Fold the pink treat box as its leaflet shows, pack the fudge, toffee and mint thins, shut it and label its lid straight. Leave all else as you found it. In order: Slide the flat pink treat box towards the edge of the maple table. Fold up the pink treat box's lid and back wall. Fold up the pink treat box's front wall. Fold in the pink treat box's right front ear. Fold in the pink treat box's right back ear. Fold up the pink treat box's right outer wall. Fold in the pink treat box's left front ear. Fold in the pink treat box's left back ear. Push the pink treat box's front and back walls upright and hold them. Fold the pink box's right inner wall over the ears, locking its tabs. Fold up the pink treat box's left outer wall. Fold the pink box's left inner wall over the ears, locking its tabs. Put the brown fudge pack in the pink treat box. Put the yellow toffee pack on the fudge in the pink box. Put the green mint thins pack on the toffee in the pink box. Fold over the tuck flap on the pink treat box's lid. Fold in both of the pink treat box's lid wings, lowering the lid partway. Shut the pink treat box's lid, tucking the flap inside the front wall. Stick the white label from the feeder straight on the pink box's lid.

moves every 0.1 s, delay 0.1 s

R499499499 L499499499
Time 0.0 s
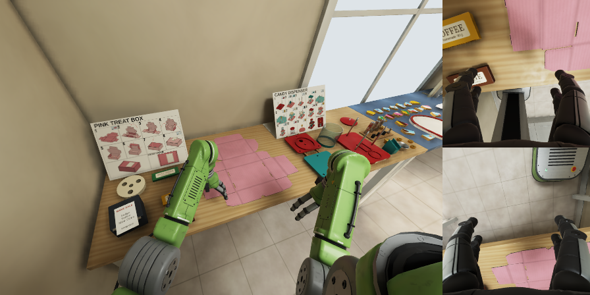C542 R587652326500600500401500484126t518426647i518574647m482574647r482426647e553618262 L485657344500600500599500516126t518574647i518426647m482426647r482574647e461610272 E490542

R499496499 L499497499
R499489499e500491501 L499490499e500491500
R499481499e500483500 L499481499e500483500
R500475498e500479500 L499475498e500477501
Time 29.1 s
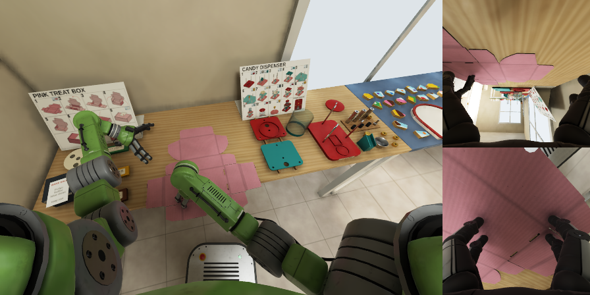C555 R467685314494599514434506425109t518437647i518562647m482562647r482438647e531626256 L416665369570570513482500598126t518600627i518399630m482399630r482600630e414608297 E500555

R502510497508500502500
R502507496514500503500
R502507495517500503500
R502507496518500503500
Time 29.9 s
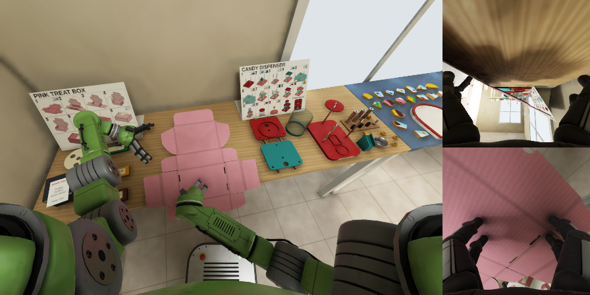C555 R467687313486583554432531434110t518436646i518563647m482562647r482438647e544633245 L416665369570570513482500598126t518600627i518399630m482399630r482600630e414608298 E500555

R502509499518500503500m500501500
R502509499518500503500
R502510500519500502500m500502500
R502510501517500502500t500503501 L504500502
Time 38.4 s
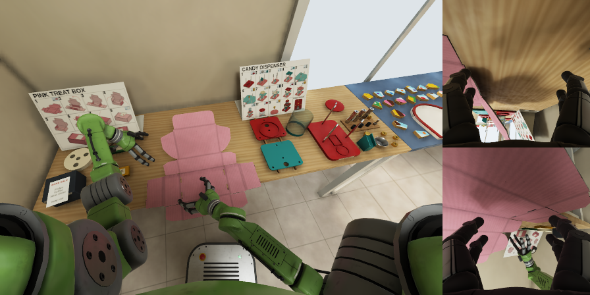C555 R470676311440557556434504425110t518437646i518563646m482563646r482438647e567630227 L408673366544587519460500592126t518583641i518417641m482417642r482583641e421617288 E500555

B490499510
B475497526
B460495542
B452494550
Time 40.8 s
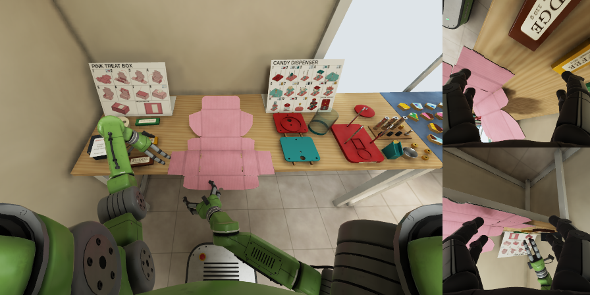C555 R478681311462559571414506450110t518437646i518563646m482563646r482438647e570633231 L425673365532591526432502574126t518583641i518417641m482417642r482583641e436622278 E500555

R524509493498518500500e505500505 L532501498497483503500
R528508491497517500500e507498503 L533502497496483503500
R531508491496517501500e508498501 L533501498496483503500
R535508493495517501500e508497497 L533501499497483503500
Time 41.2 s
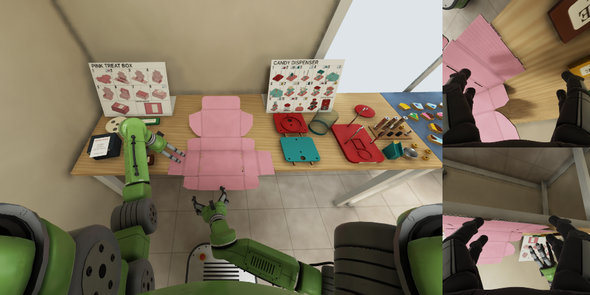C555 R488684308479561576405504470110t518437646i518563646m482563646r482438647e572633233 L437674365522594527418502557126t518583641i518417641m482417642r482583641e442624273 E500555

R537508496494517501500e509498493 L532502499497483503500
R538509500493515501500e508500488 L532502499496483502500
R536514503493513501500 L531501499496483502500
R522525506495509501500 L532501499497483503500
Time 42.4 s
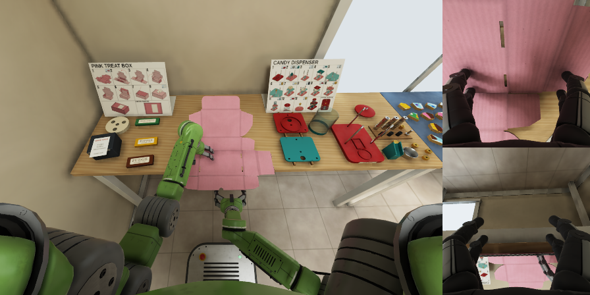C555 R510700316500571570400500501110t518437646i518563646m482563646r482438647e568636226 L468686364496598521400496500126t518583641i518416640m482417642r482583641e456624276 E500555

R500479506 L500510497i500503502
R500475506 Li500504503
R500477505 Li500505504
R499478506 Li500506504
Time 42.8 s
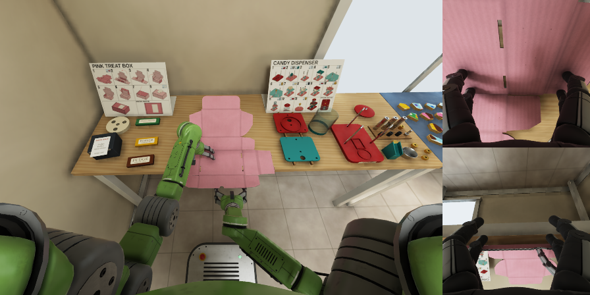C555 R510693318500571570400500500110t518437646i518563646m482563646r482437647e568634226 L468687366499598521400499500126t518583641i518414639m482417642r482583641e456624277 E500555

R499477509 Lt500499501i500507504
R499478511
R499480513r500499500 Li500508504
R499482516 Lt500498501
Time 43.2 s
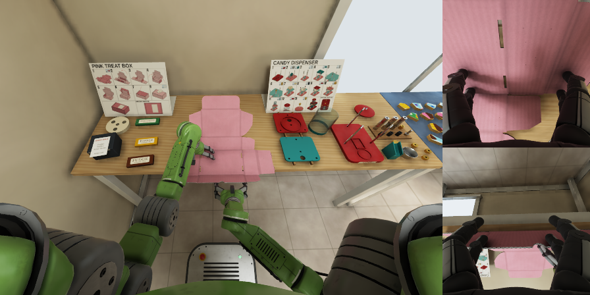C555 R510685321500571570400500500110t518437646i518563646m482562647r482437647e567633226 L468687365499598521400499500126t518584641i518414640m482417642r482583641e455624277 E500555

R500485519 Li500509504
R500488522
R499490525 Li500510505
R499494526
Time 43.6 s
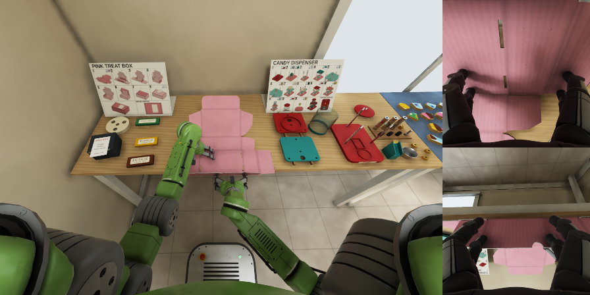C555 R510678329500571570400501500110t518437646i518563646m482563646r482437647e562634228 L468687365499598521400499499126t518584641i518414640m482417642r482583641e455624277 E500555

R500498527 Lt500497502i500511506
R500503528 Li500512506
R500507529r500501500
R500509522m500499501 Li500513506
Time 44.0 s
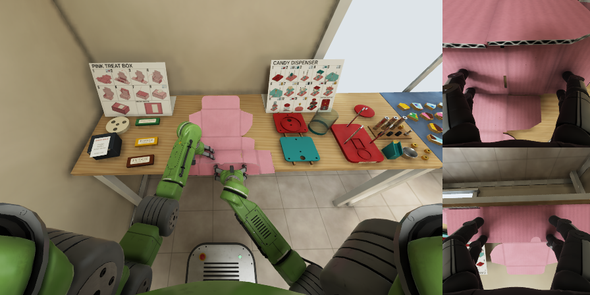C555 R510677340500571571400500500110t518437646i518563646m482564646r482436647e555635234 L468687365499598521400499499126t518584641i518414640m482417642r482583641e455624277 E500555

R501508514 Lt500496502
R501509509 Li500514506
R500510508i500499501m500499500 Li500514506
R500506503
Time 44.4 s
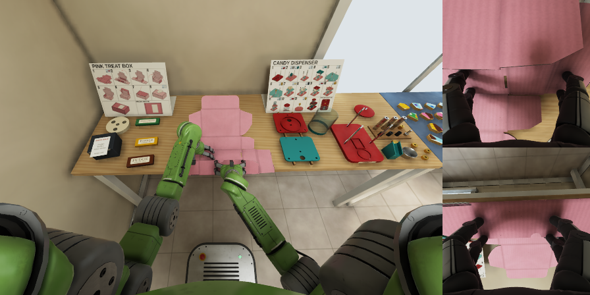C555 R510679346499571571400499499111t518437646i518564645m482563647r482437647e552636238 L468687366499598521400499499126t518583642i518415640m482417642r482583641e455624277 E500555

R501501497t500500501i500498502 Lt501497501
R500497487 Li500513506
R500494476 Li500514506
R500496468i500499500 Lt500497501
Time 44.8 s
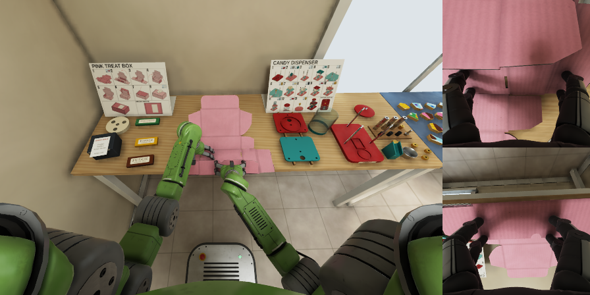C555 R510678344499571571400499500110t518437647i518563647m482563647r482437647e553636236 L468687365499598521400499499126t519583642i518416640m482417642r482583641e455624276 E500555

R501501465t500497500i500504500m500503500r500497500
R501510462498499498500t500492500i500510500m500510500r500491500 Lt499497501i500515507
R502518462495497497500t500488498i500515498m500517497r500486498
R504518473491494495500t500485494i500516494m500516494r500484494 Li500516507
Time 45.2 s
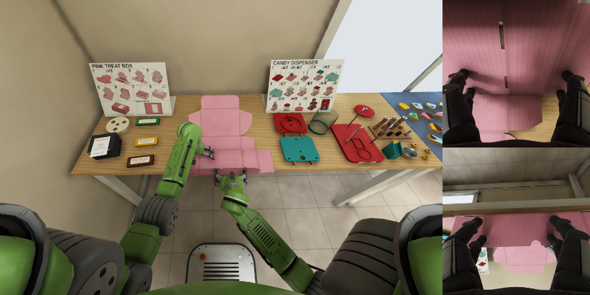C555 R510678330500571570400500500118t518433647i518567647m482568647r482433647e561634229 L468687365499598521400499499126t519583641i518416640m482417642r482583641e455624277 E500555

R506515486487491494500t500484492i500516491m500515491r500484491
R506513492485490494500t500482489i500517488m500515489r500482488
R506512494485490494500t500482487i500519487m500518488r500480488 Li500517507
R505511495485489494500t500487489i500515490m500515491r500485491
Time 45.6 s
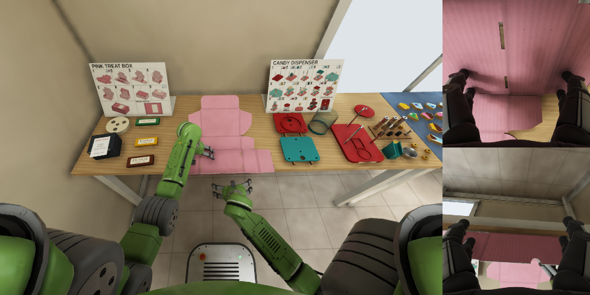C555 R512686320498583555401507486126t518409636i518590637m482590636r482410636e561632226 L468687365499598521400499499126t519583641i518416641m482417642r482583641e455624277 E500555

R505511495485489493500t500493493m500509494r500491494
R505512494485490493500
R506514495485491495500r500499499 Lt499497502i500518507
R509525499484495499500
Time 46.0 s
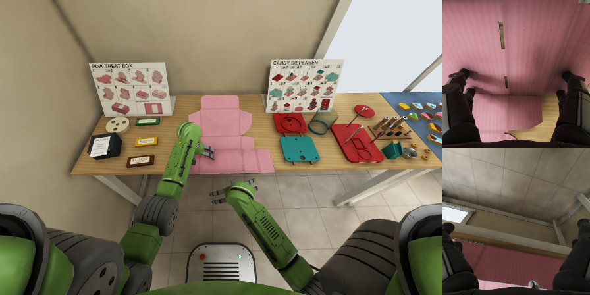C555 R514691318499592539405511471126t518399627i518601630m482602629r482398629e557632230 L468687365499598521400499499126t518583641i518416641m482417642r482583641e455624277 E500555

R512535504483500503500
R518537505483501507500 Lt500497502i500518507
R524533503483501508500
R533525501485500510500
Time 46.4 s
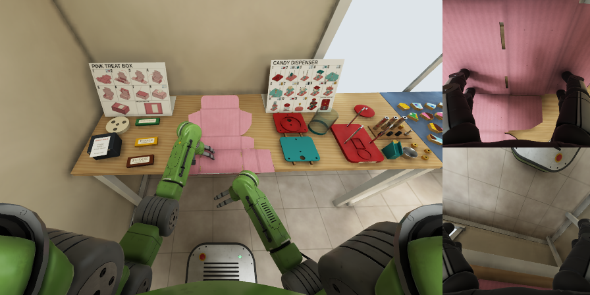C555 R519704318494599515406500465126t518399627i518601629m482602629r482398629e550634237 L468687365499598521400499499126t518583641i518416641m482417642r482583641e455624277 E500555

R541517500487498512500
R548504498491496513500 Li500519508
R551492497495495513500
R551482497499495514500
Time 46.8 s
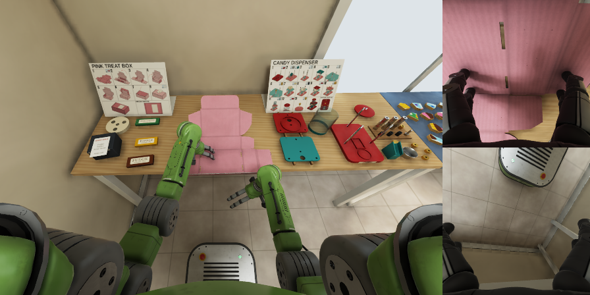C555 R538710317474596495411474464126t518399627i518601629m482601629r482398629e548635245 L468687365499598521400499499126t518583642i518416641m482417642r482583641e455624277 E500555

R550476498503494513500 Lt500497501
R546471500506493512500
R542468502508493511500
R536467505511493510500
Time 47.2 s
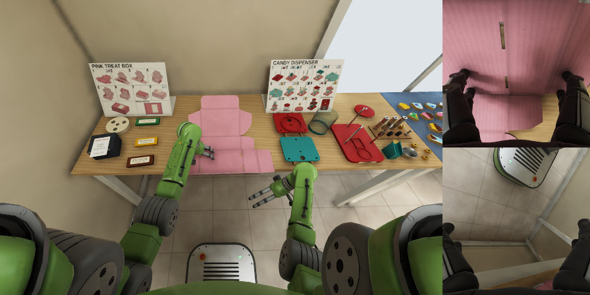C555 R556701316457590497420460455126t518399627i518601629m482601629r482398629e551633249 L468687365499598521400499499126t518583641i518416641m482417642r482583641e455624277 E500555

R529469506512493509500 Li500520508
R516481504507495505500
hold
hold
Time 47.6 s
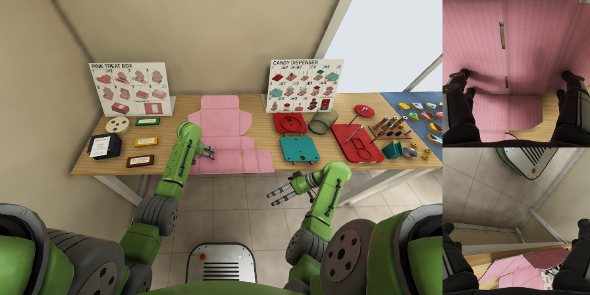C555 R568689318446584505430458442126t518399627i518601629m482601629r482398629e556629253 L468687365499598521400499500126t518583641i518416641m482417642r482583641e455624277 E500555

R498500500500500500500
hold
R500498501501500500500 Li500520508
R504490506506497502500
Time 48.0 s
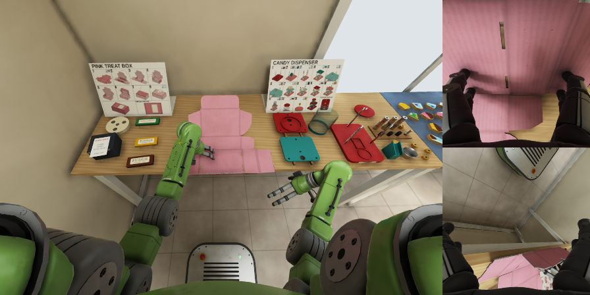C555 R568689318446584505430458442126t518399627i518601629m482601629r482398629e556629253 L468687365499598521400500500126t518583641i518417641m482417642r482583641e455624277 E500555

R507481512512494504500
R504479516515492505500 Li500521508
R498482519517492504500
R490488522517493502500 Lt500496502
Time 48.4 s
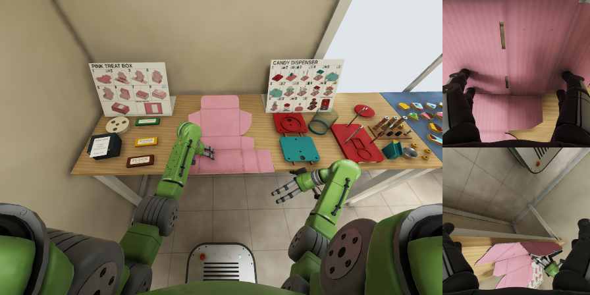C555 R570683322441580513437465431126t518399627i518601629m482601629r482398629e558628255 L468687365499598521400500500126t518583641i518417641m482417642r482583641e455624277 E500555

R484492525517493500500
R477497528517494499500
R472502529517495498500
R471510529516495498500
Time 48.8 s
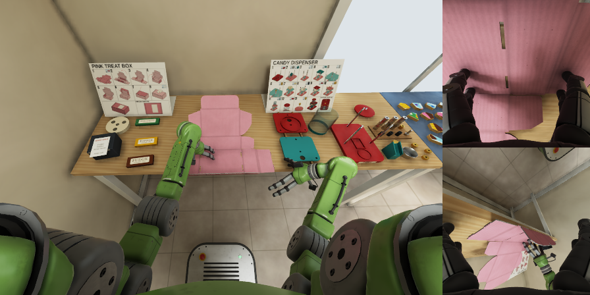C555 R564679333439575526445483418126t518399627i518601629m482601629r482398629e557631255 L468687365499598521400500500126t518583641i518417641m482417642r482583641e455624277 E500555

R474516527513496498500
R484513517508498499500
Li500522508
hold
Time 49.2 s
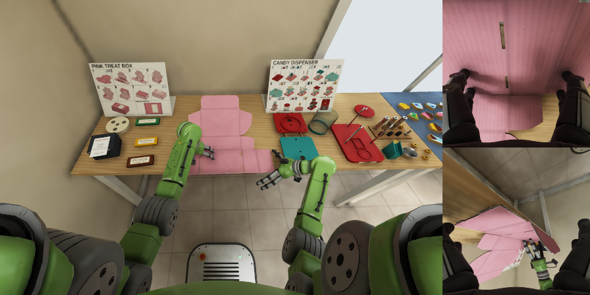C555 R554684344438571535450500413126t518399627i518601629m482601629r482398629e555636255 L468687365499598521400500500126t519583641i518417641m482417642r482583641e455624276 E500555

hold
hold
hold
R498501501
hold
